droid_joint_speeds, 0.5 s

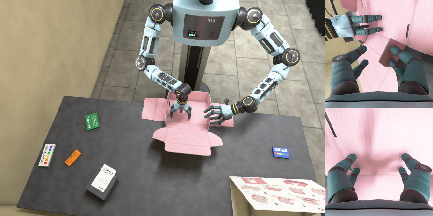R joints 32 20 -56 96 32 -94 -36, 444 -66 768, 13 0 -99, -1 100 0, 96, tips 19 -56 131, 19 56 131, -19 56 131, -19 -56 131. L joints 50 55 -78 94 127 -36 -95, 483 96 844, 17 -83 -52, 17 55 -82, 50, tips 19 33 131, 19 -33 131, -19 -33 131, -19 34 131. Torso joints 691. Base. Camera 961 -89 1807, -47 -8 -88, -12 99 -3

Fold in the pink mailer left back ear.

[0.00, 0.00, 0.00, 0.00, 0.00, 0.00, 0.00, 0.14, 0.000, 0.000, 0.000, 0.000, 0.000, 0.000, 0.000, 0.000, 0.000, 0.000, 0.000, 0.000, 0.03, -0.36, -0.05, -0.32, -0.05, -0.09, 0.19, 0.55, 0.000, 0.000, 0.002, 0.000, 0.000, 0.000, 0.000, 0.000, 0.000, 0.000, -0.002, 0.000, 0.000, 0.000, 0.000, 0.000]
